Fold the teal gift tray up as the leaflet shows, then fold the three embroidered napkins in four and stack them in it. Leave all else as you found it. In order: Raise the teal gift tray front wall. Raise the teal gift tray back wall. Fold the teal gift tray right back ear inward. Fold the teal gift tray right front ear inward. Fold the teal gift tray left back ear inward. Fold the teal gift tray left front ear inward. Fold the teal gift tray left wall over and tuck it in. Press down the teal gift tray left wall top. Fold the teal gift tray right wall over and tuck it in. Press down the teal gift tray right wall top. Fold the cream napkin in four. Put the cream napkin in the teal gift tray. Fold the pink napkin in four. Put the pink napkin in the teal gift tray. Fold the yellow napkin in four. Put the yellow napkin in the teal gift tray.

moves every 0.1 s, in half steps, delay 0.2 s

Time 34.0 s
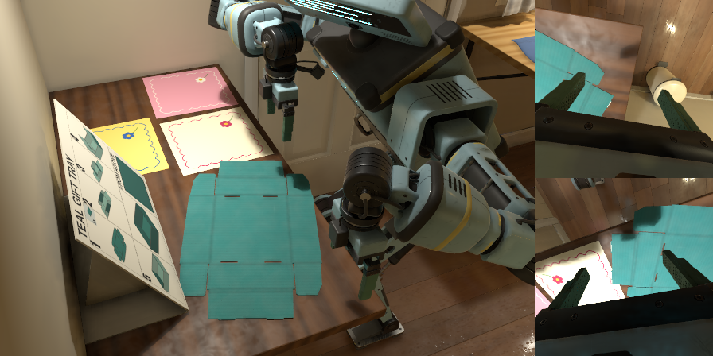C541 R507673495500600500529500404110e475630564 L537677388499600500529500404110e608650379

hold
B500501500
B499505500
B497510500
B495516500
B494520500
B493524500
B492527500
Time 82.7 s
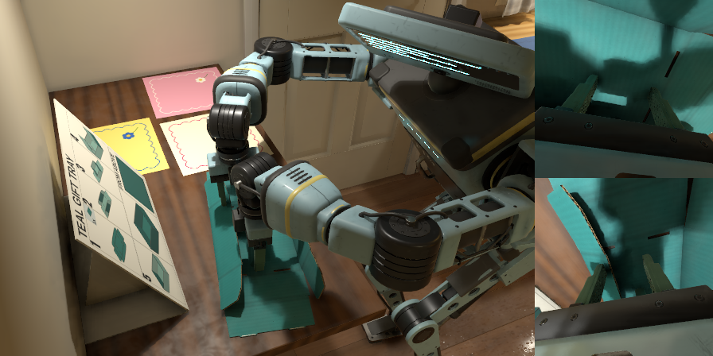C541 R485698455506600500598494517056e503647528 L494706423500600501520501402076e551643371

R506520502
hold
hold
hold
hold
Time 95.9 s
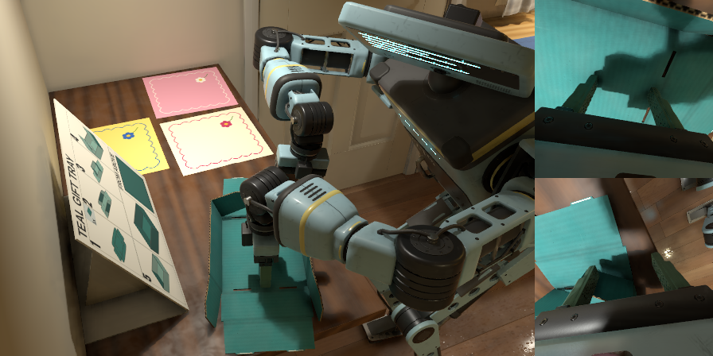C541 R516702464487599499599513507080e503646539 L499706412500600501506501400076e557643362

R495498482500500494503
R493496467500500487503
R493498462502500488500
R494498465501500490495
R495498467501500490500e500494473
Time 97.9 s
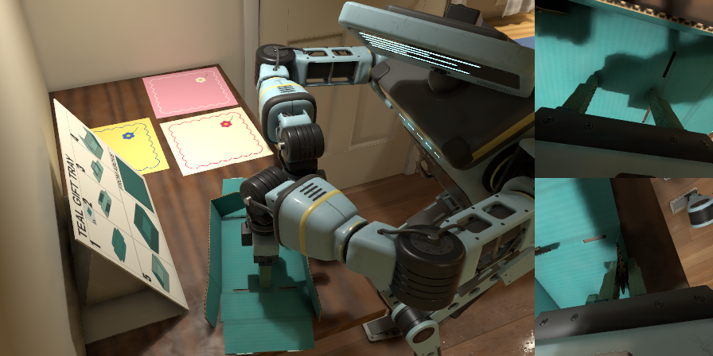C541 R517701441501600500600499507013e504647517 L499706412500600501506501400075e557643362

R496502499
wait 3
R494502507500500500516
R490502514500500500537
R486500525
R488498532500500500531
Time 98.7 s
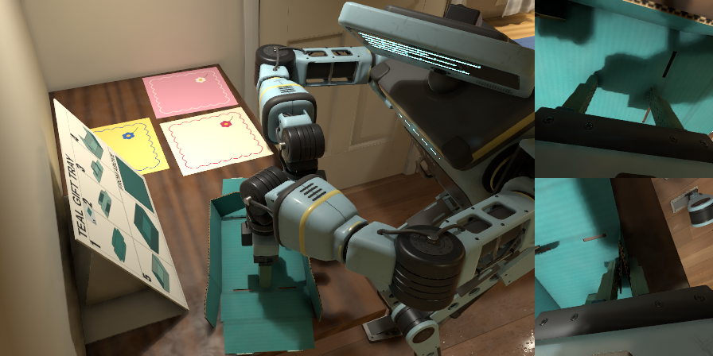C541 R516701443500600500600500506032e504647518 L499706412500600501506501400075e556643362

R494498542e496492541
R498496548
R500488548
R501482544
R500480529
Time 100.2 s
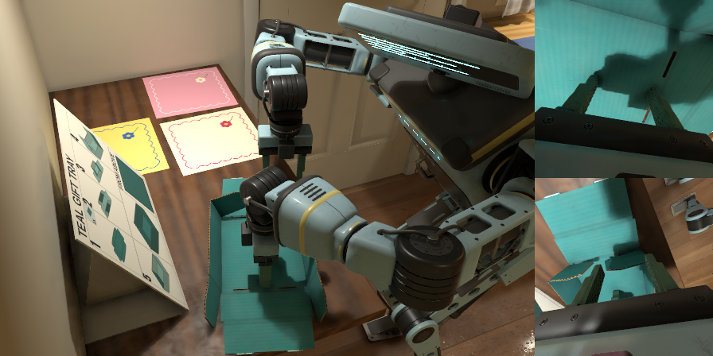C541 R506683457501600494600500506063e504639536 L499706412500600501506501400076e556643362

R430496468489500501500
R435500468489500501500
R438502464489500501500
R440506457489500501500
R442510451489500501496e501506456
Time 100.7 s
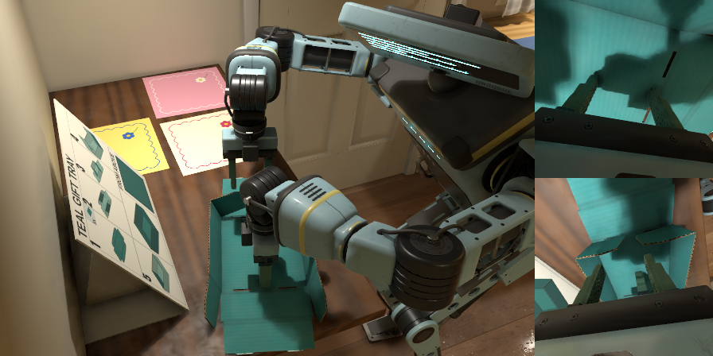C541 R488682448501599484600500506060e503642530 L499706412500600501506501400076e556643362

R448512451490500499500e502504452
R455514455490500499500
R467520465491500502500
R478528477493500502495
R488540486
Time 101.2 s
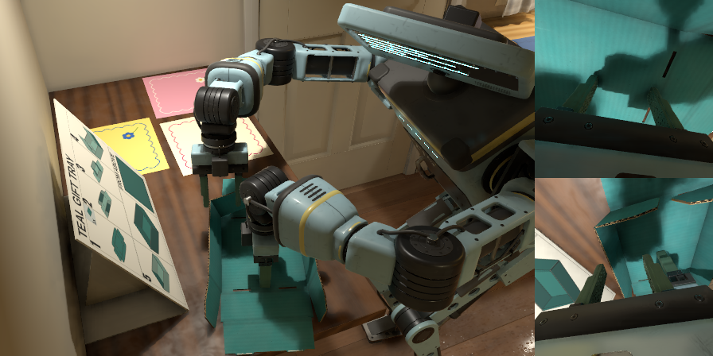C541 R475686436502597476600500507056e504645519 L499706412500600501506501400076e556643362

R494550492
R497540495
R499528498
R498514499
hold
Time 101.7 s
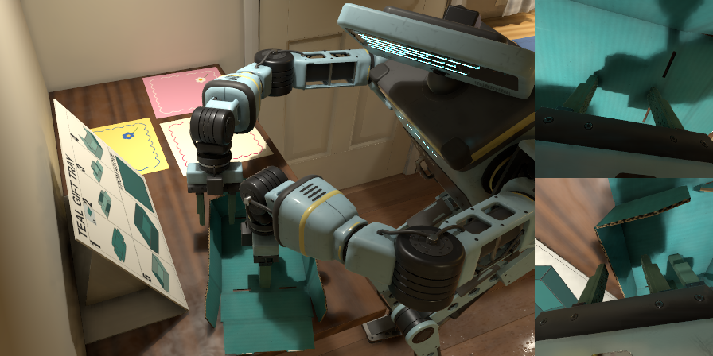C541 R474695434501597474600500507051e504650518 L499706412500600501506501400076e556643362

hold
hold
R498514499501500498493
R498526499501500496481
R501530498500500494500
R502524499499498496483
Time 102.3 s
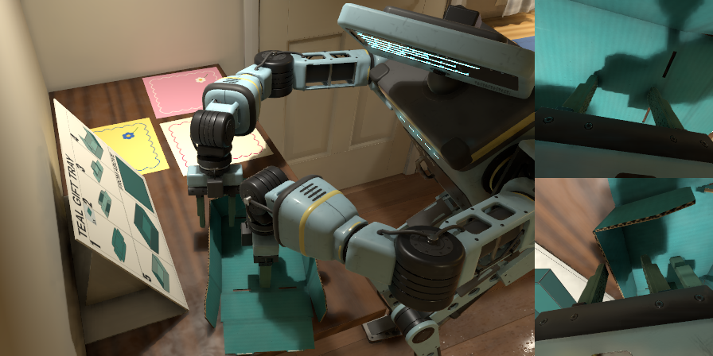C541 R474698434502597474600499507042e504652517 L499706412500600501506501400076e556643362

R504518499
R504510501501500498500e499496502
R500504500
hold
hold
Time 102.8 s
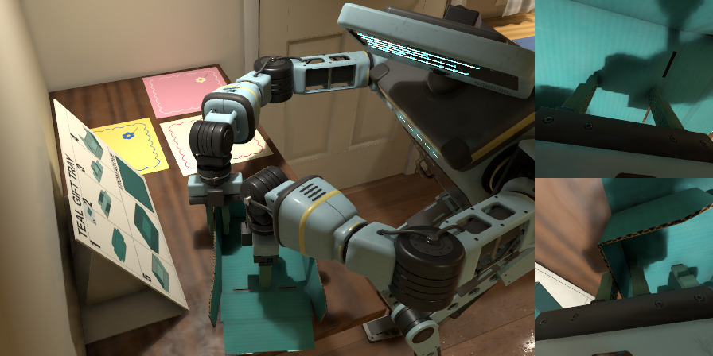C541 R475702434505597474600497507018e504653518 L499706412500600501506501400076e556643362

R498502499500500500482
R500502500
hold
hold
hold
hold
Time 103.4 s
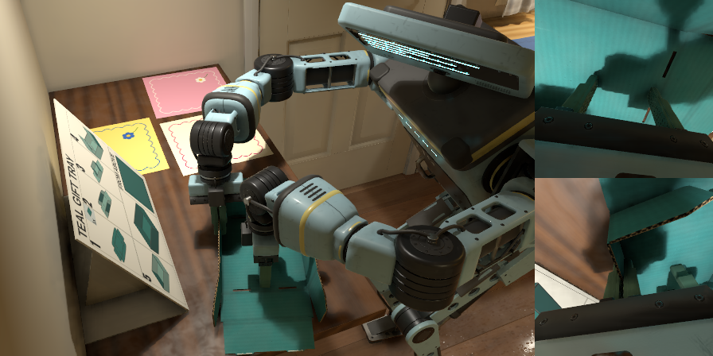C541 R475702434505596474600496507002e504654518 L499706412500600501506501400076e556643362

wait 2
L502516499
L502510499
L502496499
L502480499
L501458498
L501446498500502500495
L500442494500506500500e507466498
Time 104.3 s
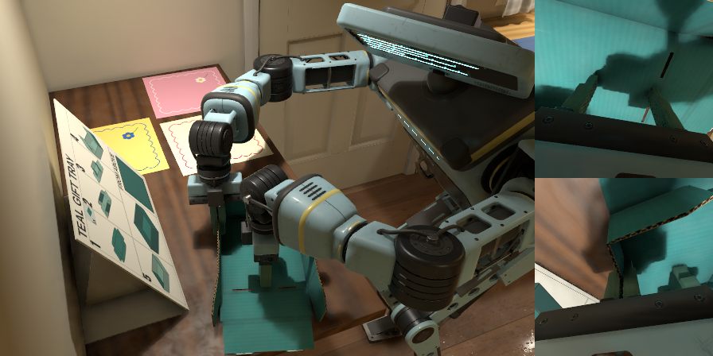C541 R475702434505596474600496507002e504653518 L499703412501600500506500400076e557641362

L500442487500510500487
L497442474500518500500
R501502498500498500500 L496448465500526500481
R499502496 L496466463500528500500
R499502496500496500500 L494484465500528500495
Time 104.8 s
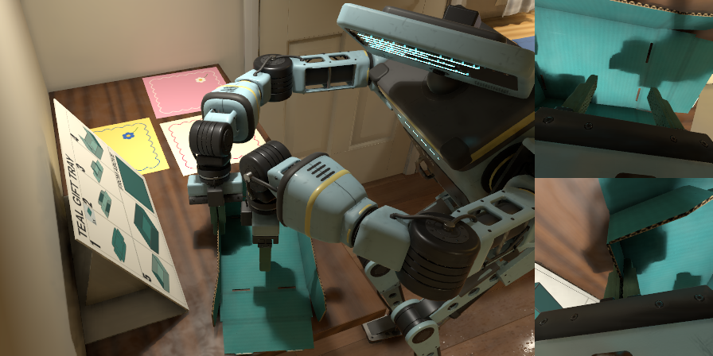C541 R475702434505596474600497507002e504654518 L499687408500600500495500400065e560634360

R499502496 L491498466499530498500
R499502496500496500500 L491502466499530498496
R498502493500494500500 L491502468500528500500
R498502493500494500500 L489500467500528500495
R500502492499494502500 L488502469500528500500e506496495
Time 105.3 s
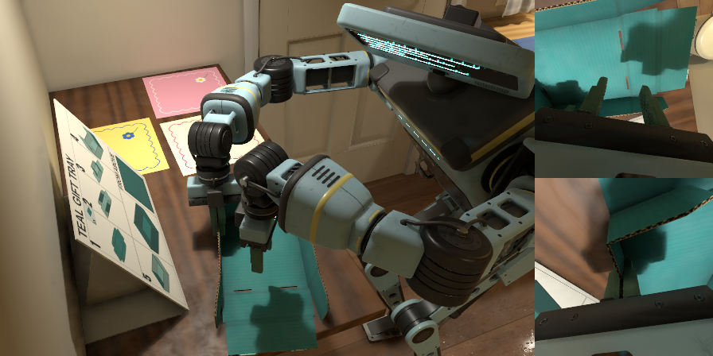C541 R475702433506596474599496511002e504654516 L497683398501600500467500405049e562635357

R500502492500494500500 L488502471500528500496e503498497
R498502491500494500500 L486500469500528500500
R498502491500494500500 L485504468500528500496
R498502491500494500500 L484504470500528500500
R498502491500492500500 L482502470500530500495
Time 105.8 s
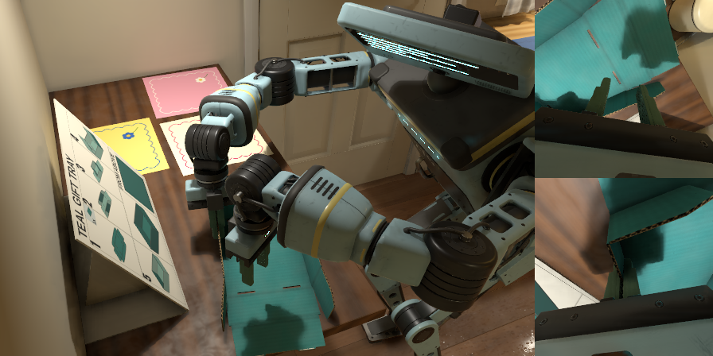C541 R474702431508596475599496516002e505654513 L494683390501600500443500418036e563636356

R498502491499492502500 L482502470500530500500
R500502492499494502500 L481504471500528500496
R500502492500494500500 L479506473500528500500
R498502491500494500500 L477506472500528500495
R498502491500494500500 L477506472500528500500
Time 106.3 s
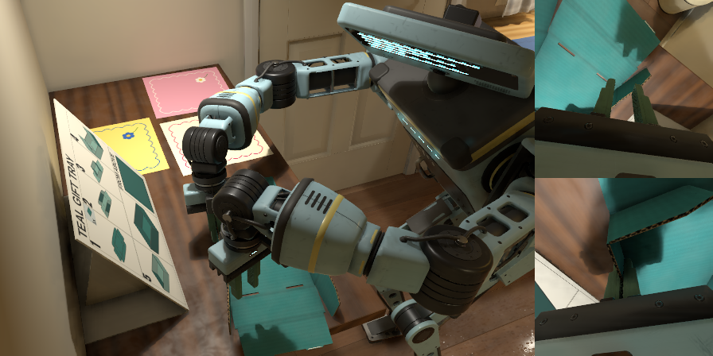C541 R474702429509596475597497523002e506654509 L489684382501600500423501436027e561638357

R498502493500494500500 L475506474500528500496
R500502494500494500500 L474506475500528500500
R500502494 L475508478500526500500
R500502494499496502500 L481506480499522502500
L484504485499518502497
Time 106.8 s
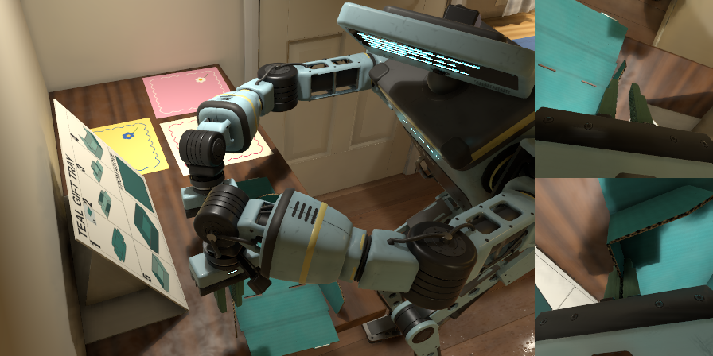C541 R474702427511596476596496528002e507654506 L483686374501600501409501459018e557640362

R501502498500498500500 L488504490500512500500
L491504495500506500500
hold
hold
hold
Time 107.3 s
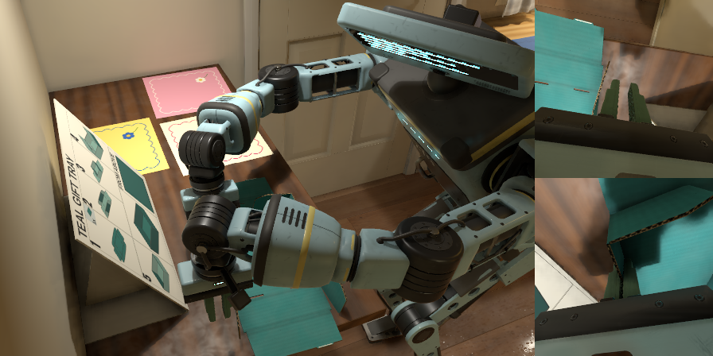C541 R474702426511596476595497530002e507654505 L479687371500600500404501471015e555641364

R501504498 L501522496e504500495
L504546493e503516489
R501506498 L509554492e510524482
R501508498 L510550495500500500505
L513532498
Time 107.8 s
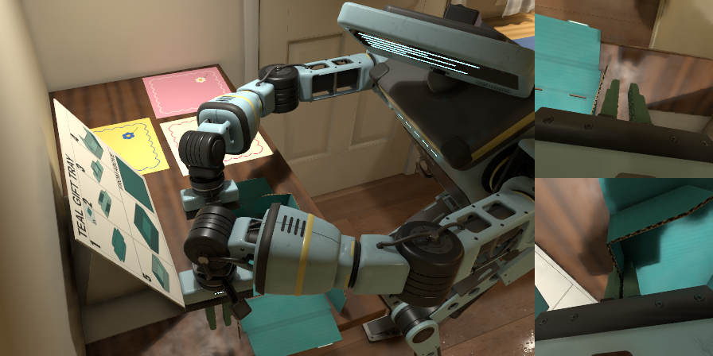C541 R474702426511596476595497530002e507654505 L480695370500600500404500471015e556643362

L519518499500500500515
L520506502
L519502506500500500512
L518500510
L519500512500500500511
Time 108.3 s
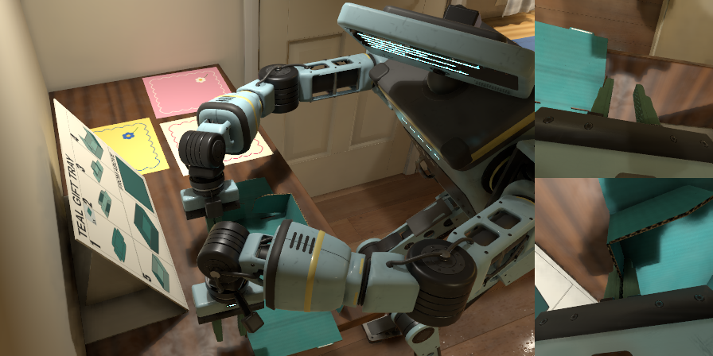C541 R474702426511596476595497530002e507654505 L485700371500600500404500471043e561645356

L519502514
L516502517501500498510
L512502522
L509500526500500500507
L505500531
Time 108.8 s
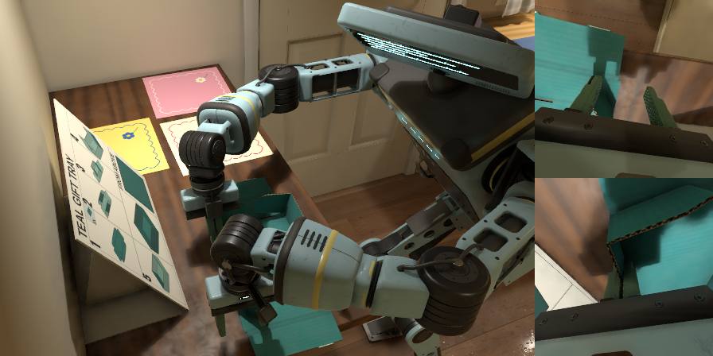C541 R474702426511596476595497530002e507654505 L490700375501600500404500471064e563645353

L501500532
L500502521
hold
hold
hold
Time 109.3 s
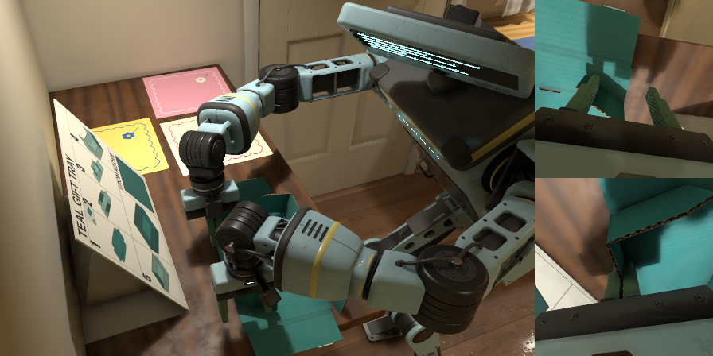C541 R474702426511596476595497530002e507654505 L491699381500600500404500471071e562645354

L496502513500500500503e496490507
L493502529e490490514
L493502536
L494504534500500500497
L491500531
L491500531500498500493
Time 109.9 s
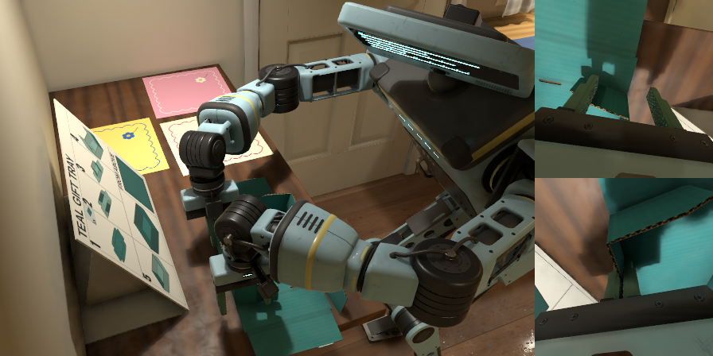C541 R474702426511596476595497530002e507654505 L490699387501600500404500471074e560644357

L493500531
L495502530500500500488
L494502525
L491502524500500500489
L489500522
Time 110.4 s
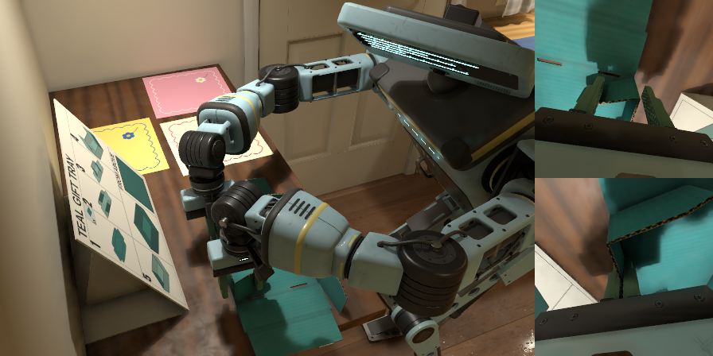C541 R474702426511596476595497530002e507654505 L488700395500600500405500470052e556644362

L490500518500500500490
L489500515
L489500515502500501490
L488500513
L488502511500502500490
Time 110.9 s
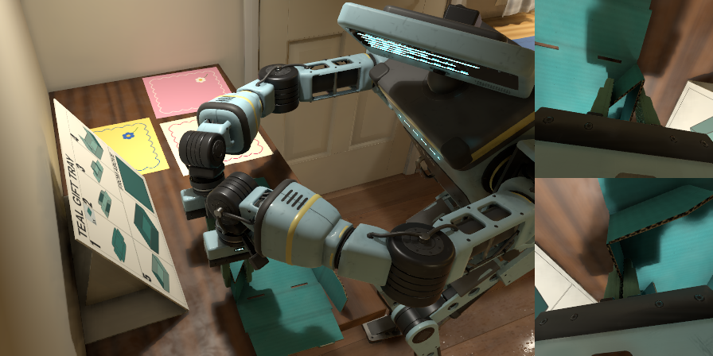C541 R474702426511596476595497531002e507654505 L485700401500600499405500470025e553645366

L488502507
L491500508
L495500503
hold
R498508499
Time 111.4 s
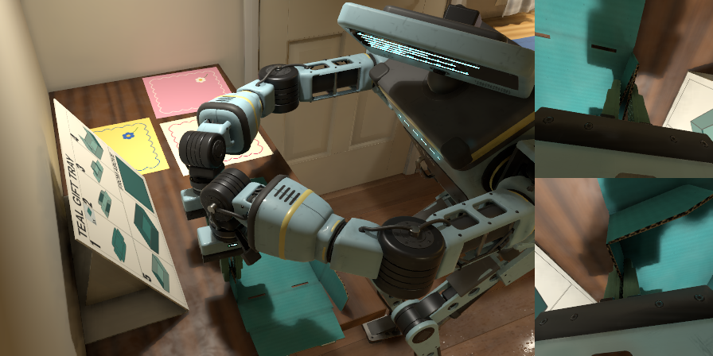C541 R474702426511596476595497531002e507654505 L483700403501600500404501471012e551645369

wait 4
L497502497
hold
hold
hold
L507500496500498500518
L516500488500498500538
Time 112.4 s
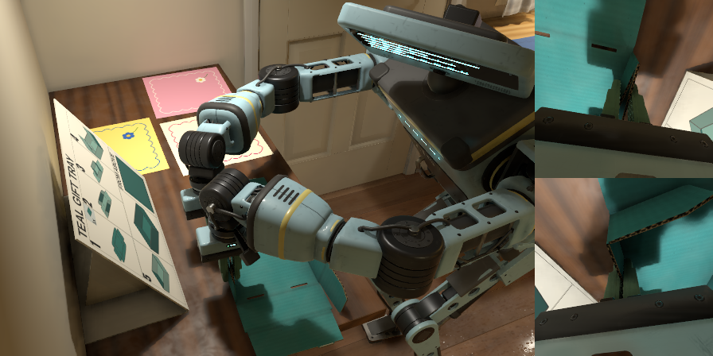C541 R474702426511596476595497530002e507654505 L482700402501600500404500471012e551645369

L519500479e519494472
L517498470500500500522e519492472
L516496461e521492471
L516494455
L512490453
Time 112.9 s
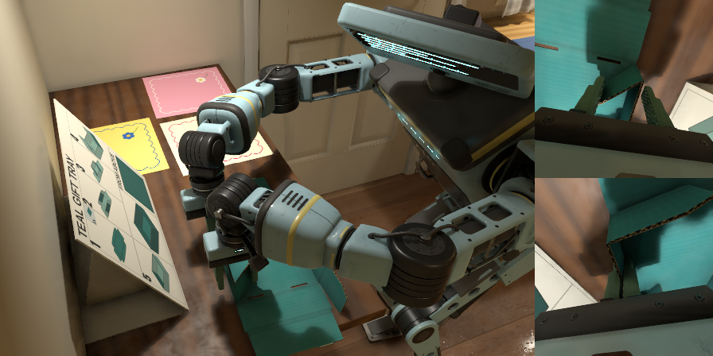C541 R474702426511596476595497530002e507653505 L487699397500600500405500470058e556644362

L509484457
L505482470
L504480487
L505470491
L510458488
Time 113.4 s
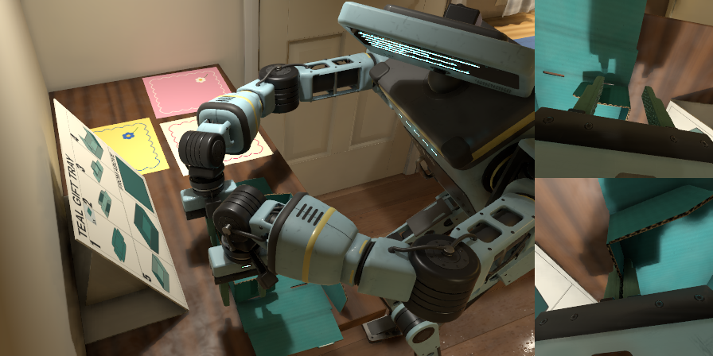C541 R474702426511596476595497530002e507653505 L490695387500600500405500470058e561642357

L515460486
L521470485500500500492
L533482487
L545490489501500498492e533490466
L554496493e542492465
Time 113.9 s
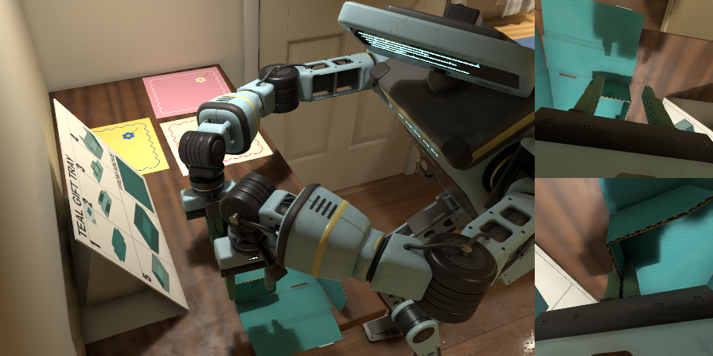C541 R474702426511596476595497530002e507653505 L494686384500600500405500470050e566639352

L562496496500500500494e545496463
L565498499e546498464
L566500503500500500494e545498468
L562500508499500502500
L562500510499500504496
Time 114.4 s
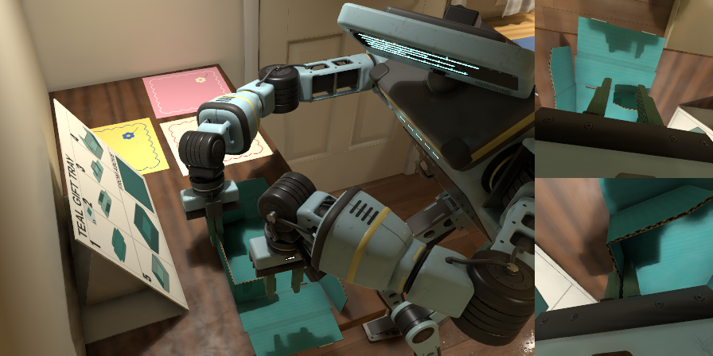C541 R474702426511596476595497530002e507653505 L511685383500600500405499470032e578637343

L563502513498500506500
L564502515498500508496
L566504518498500508500
L564506517500500508495
L558508515500500508500e543496484
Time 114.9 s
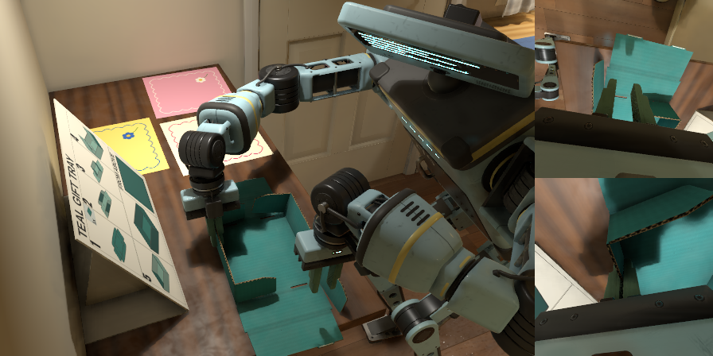C541 R474702426511596476595497530002e507653505 L529685386493600497405493470023e590638336

L550508513498500508497e536498486
L537510509498500508500e526504491
L526516504498500508500
L516526501498500508500
L508534500498502506500
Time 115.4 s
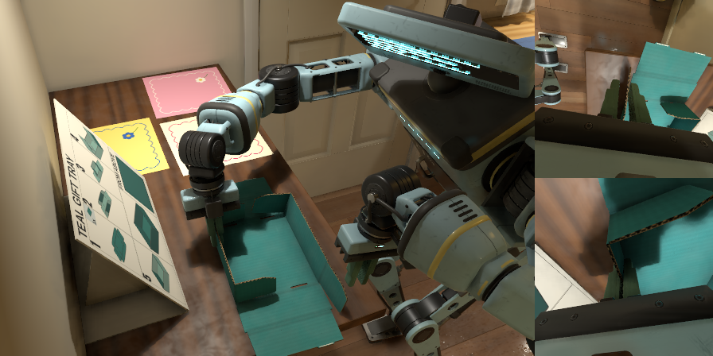C541 R474702426511596476595497530002e507654505 L542687390485599495406484470015e599639332

L502532499499500504500
L499526498499500502500
L497530495
L494536492500500500508
L488528490
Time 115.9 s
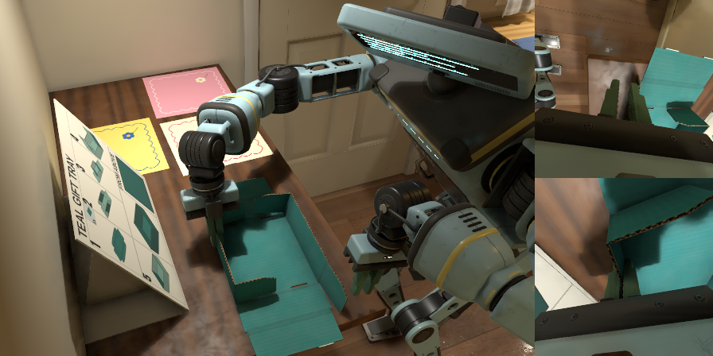C541 R474702426511596476595497530002e507654505 L544695390480598494407479471015e601643331

L483514488500500500520
L480506490
L479504494500500500514
L478504497
L477504499500500500512
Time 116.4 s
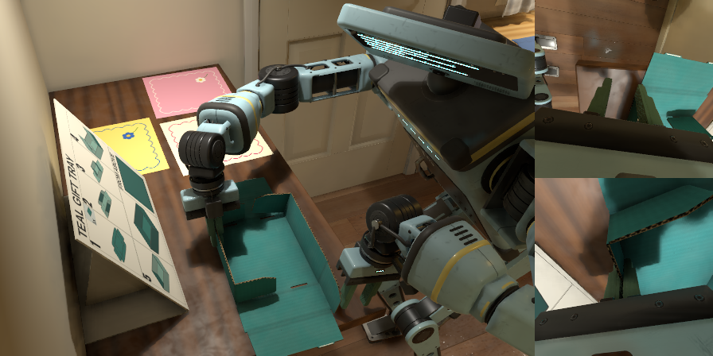C541 R474702426511596476595497530002e507654505 L540700387480598494407479471043e600646331

L476502503501500498500
L477502508501500496510
L478502512502500494500e469490514
L477502514502500492508
L479500521503500490500
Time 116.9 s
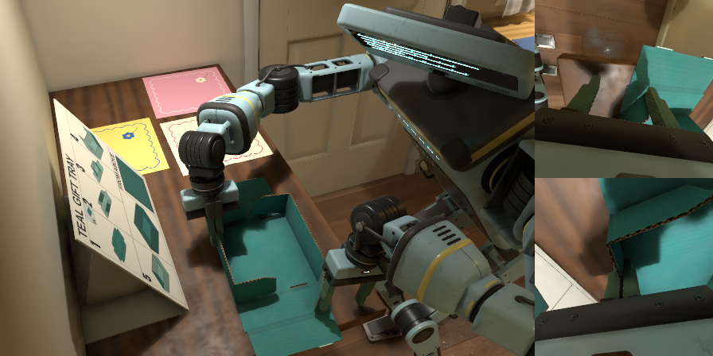C541 R474702426511596476595497530002e507654505 L534701388483598494406482471072e593645333

L482500526503500490500
L488500519
L495502509
hold
hold
